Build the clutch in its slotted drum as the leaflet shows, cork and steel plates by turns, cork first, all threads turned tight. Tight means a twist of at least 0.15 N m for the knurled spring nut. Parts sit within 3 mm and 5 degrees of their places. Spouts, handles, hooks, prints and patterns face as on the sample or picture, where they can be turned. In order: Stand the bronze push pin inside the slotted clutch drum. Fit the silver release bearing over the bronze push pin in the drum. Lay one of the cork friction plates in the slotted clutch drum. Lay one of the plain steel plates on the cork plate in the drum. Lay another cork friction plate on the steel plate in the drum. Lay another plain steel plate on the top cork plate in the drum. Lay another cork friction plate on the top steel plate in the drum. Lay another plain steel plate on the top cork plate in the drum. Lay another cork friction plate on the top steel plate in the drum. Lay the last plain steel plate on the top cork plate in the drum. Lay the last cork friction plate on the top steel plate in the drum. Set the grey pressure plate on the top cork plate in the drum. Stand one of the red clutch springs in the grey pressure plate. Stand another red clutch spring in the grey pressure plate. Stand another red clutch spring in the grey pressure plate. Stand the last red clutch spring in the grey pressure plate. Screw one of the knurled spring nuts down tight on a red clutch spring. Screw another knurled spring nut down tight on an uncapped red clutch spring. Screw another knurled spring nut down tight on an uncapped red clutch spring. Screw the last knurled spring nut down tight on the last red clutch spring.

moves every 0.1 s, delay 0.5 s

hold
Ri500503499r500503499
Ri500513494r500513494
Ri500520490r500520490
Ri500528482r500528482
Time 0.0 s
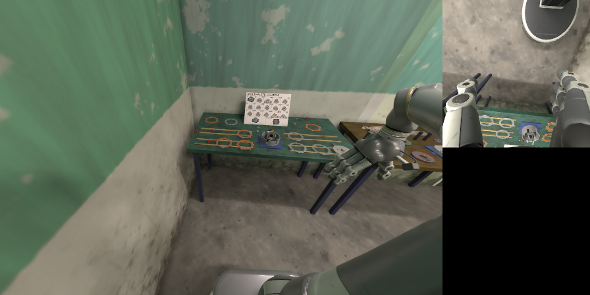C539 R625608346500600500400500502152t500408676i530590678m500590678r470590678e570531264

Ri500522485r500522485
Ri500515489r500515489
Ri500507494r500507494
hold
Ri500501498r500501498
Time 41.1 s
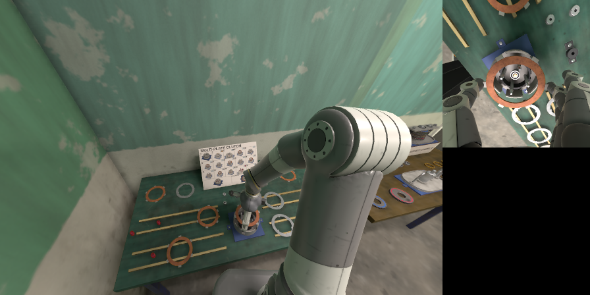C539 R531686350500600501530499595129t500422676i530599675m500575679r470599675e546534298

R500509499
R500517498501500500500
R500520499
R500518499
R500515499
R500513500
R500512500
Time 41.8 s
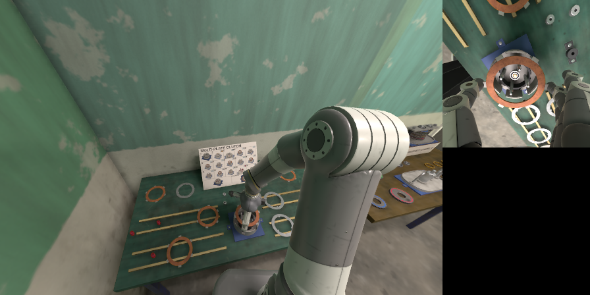C539 R531688350500600501530499595129t500422676i530599675m500575679r470599675e546535300

R500512500
R500512500
R500511500
R500509500
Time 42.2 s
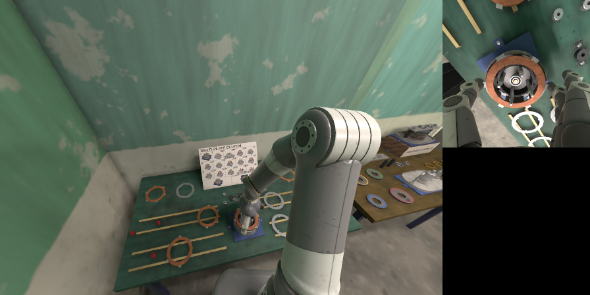C539 R531696349500600502530499595129t500422676i530599675m500575679r470598675e545539306

R500507500
R500504500
hold
hold
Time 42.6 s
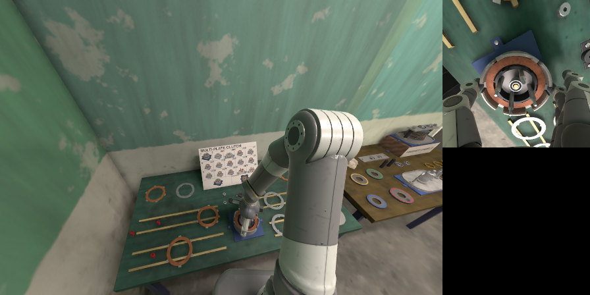C539 R531701350500600502530498595129t500422676i530599675m500575679r470598675e544542312

hold
R500500500t500510502m500483502
Rt500499500m500500501
Rt500499500m500502500
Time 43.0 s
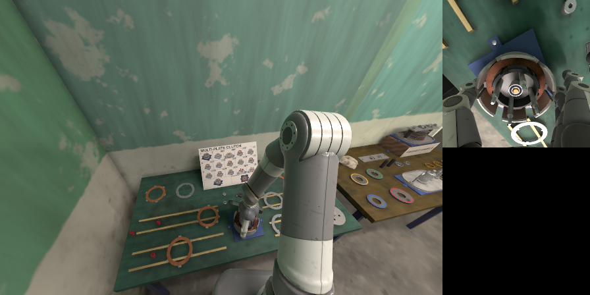C539 R531705350500600502530498595129t500422676i530599675m500575679r470598675e543544314

Rt500498500m500503500
Rt500497500m500503500
Rt500497500
Ri500506497m500503500r500506497
Rt500498500i500514491m500503499r500515491
R500495500t500498500i500514491r500516490
R500487500i500512491m500502499r500514491
R502476500500499500500i500513490r500512491
R507466502500498500500t500499500i500511491m500501500r500510492
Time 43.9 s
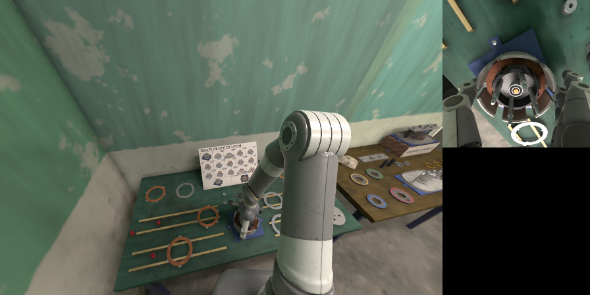C539 R531705350500600502530498595139t500417676i530599675m500579679r470598675e543544315

R519469505500495500500m500501500r500507494
R534482509500491500500
R543495516499489500500r500502498
R544503523499488500500i500501499
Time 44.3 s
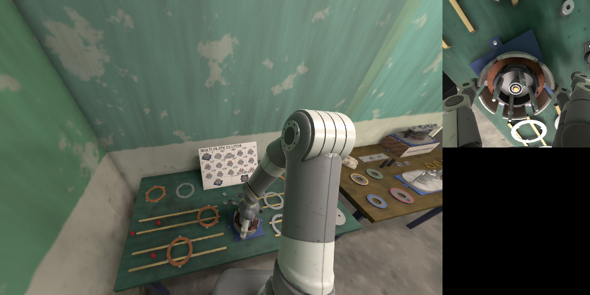C539 R531702349500600502530498595144t500415676i530613666m500582678r470614666e544542312

R541507527500488500500
R538508530500488500500r500502498e531517516
R536509532500487500500r500503497
R536510533500487499500
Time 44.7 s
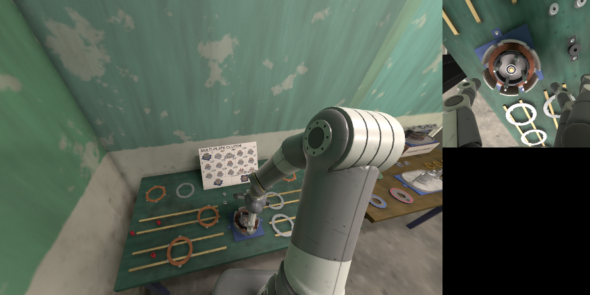C539 R539690352500600503522497597146t500414676i530624658m500584678r470623658e550536301

R533509533501489499500
R530508531501490500500
R526507526501491500500
R521506521501492499500
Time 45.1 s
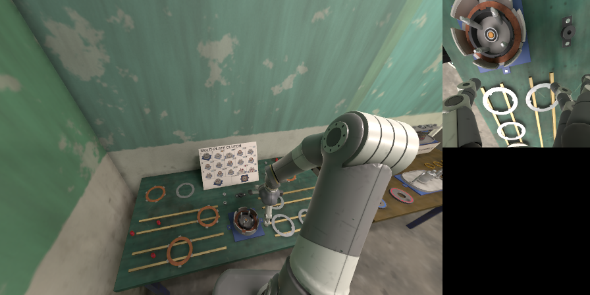C539 R557692363499600501504499600146t500414676i530625657m500584678r470622659e563542306

R514504515501494499500
R509503509
R505501505500499500500
R502500502
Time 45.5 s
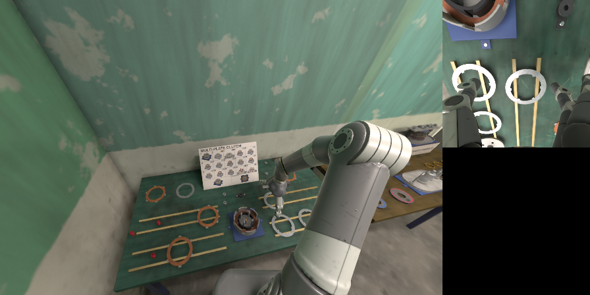C539 R572697378499600501486499599146t500414676i530625657m500584678r470622659e574552314

hold
hold
hold
hold
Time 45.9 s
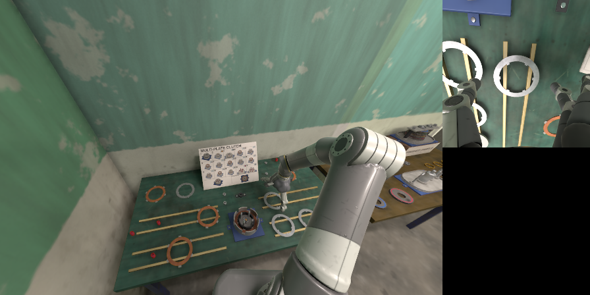C539 R578699385499600502477498597146t500414676i530625657m500584678r470622659e578557317

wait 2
R500503500t500509500m500492500r500503498
R500506500t500512500m500488500
R500507500t500511500m500488500
R500507501t500508500m500489500
R500507501t500505500m500488500
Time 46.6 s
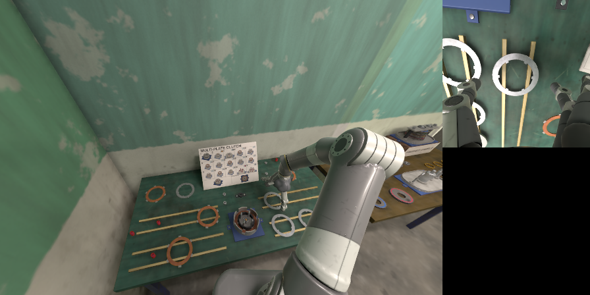C539 R579699385499600501476498597146t500414676i530625657m500584678r470622659e579557317

R500507500t500505500m500495500
R499507500t500506500m500495500
R499507500t500508500m500497500
R500506500t500500501i500499501m500493500r500499501
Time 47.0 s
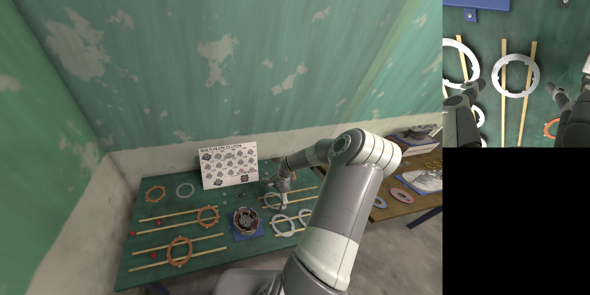C539 R579701385499600501477499597123t500425676i530625657m500572678r470624657e579558318

R501506500t500511501i500495505m500475499r500495505
R501506500t500503500i500501500m500501500r500501500
R500506500t500503499i500501499m500506500r500501499
Rt500501499
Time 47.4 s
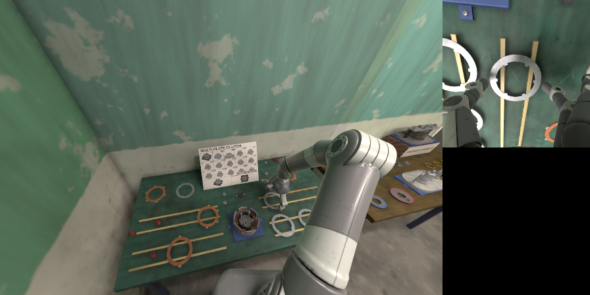C539 R579705385499600501476499597107t500432676i530625657m500563678r470625657e580561320

Rt500500499m500511500r500502498
Ri500503497m500510500
Ri500504496m500510500
Rm500504500
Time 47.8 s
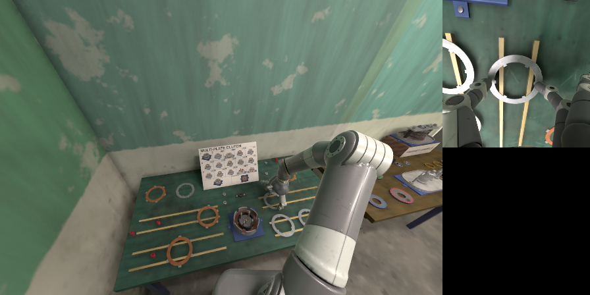C539 R579707386499600502476498597090t500437677i530624658m500550678r470623658e580562321

Rt500504500i500503497m500499500r500502498
Rt500513500m500499500
Rt500512500
Rt500510500
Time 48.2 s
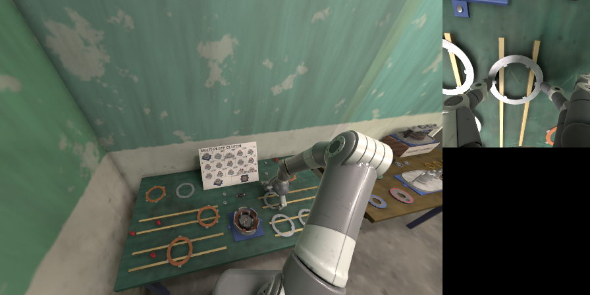C539 R579707386499600502476498597103t500437676i530622660m500564678r470623659e580562322

hold
Rt500495501i500503497m500495501
Rt500498501i500501499m500489501r500500499
Rt500501501i500497503m500486501r500496503
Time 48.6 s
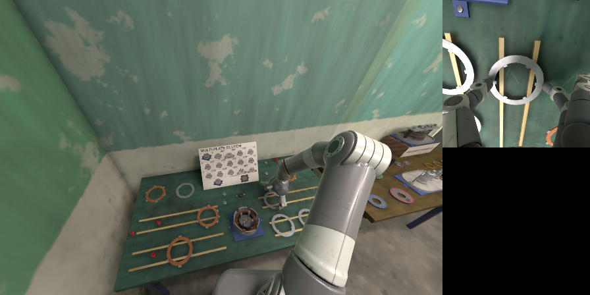C539 R579707386499600501476499597100t500442675i530621660m500565678r470622660e580562322

Rt500504500i500494505m500486500r500493505
Rt500507500i500493505m500487500r500494505
Ri500493505r500496503
Ri500494504r500498501
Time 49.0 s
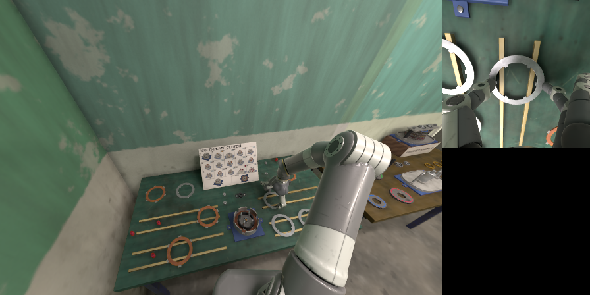C539 R579707386499600501476499597095t500444676i530620661m500562678r470621660e580562322

Ri500493505r500498501
Ri500493504r500498501
Ri500495503r500495503
R500499498i500499500r500494503
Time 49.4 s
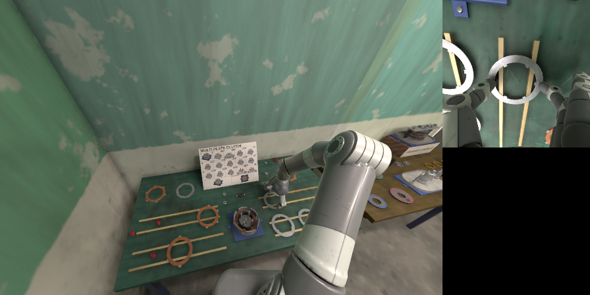C539 R579707386499600501476499597090t500444676i530613666m500557678r470611668e580562322

R499494498i500497502r500495503
R497484497501499500500i500496502r500495502
R493475495500497499500r500495502
R484468489500495500500
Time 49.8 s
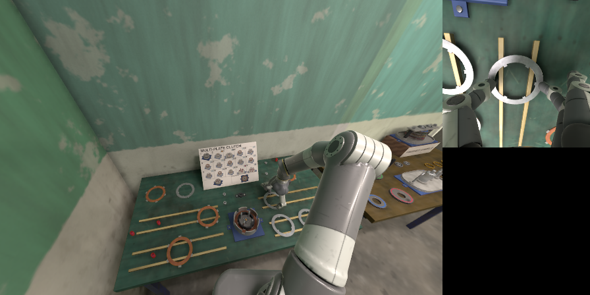C539 R579707386499600501476498597090t500444676i530605672m500557678r470608670e580562322

R475465484500493500500i500498501r500495502
R469468477499491500500
R464475475499490500500i500497501e484477477
R461482473499489500500
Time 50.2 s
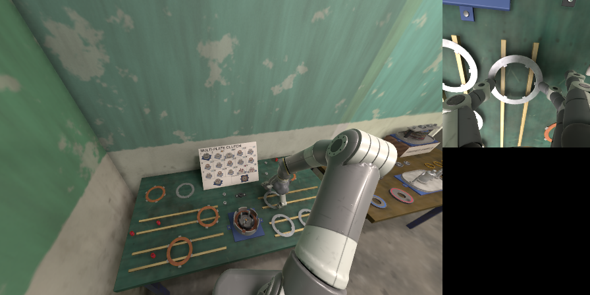C539 R578703384500600502475498597090t500444676i530602674m500557678r470601674e579560320

R460488471499488500500
R458492471499488500500i500497501r500499501
R458495471499488500500
R460497472499489500500
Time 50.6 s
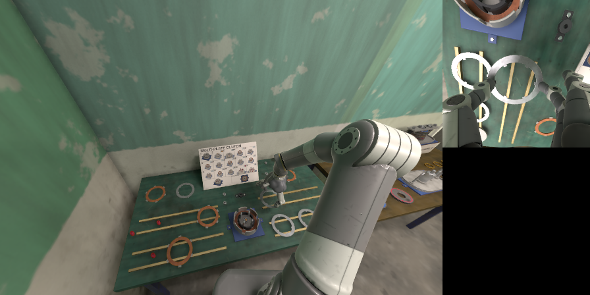C539 R567689377500600502464498593090t500444676i530599675m500557679r470596676e572548310

R463499474499490501500
R469500478499491501500
R476500483499493500500
R483500489499495500500
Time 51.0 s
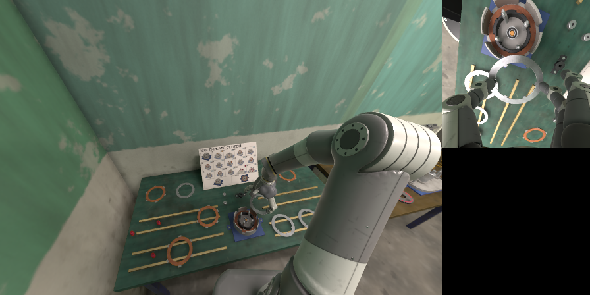C539 R549684364500600501448499585092t500443676i530596676m500558679r470595676e564540302

R490500493499497501500
R496500496
R499500499
hold
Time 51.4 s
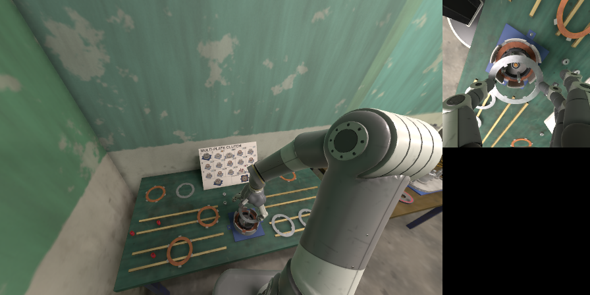C539 R534683353500600501436500577092t500443676i530595676m500558679r470595677e556536297

hold
hold
hold
hold
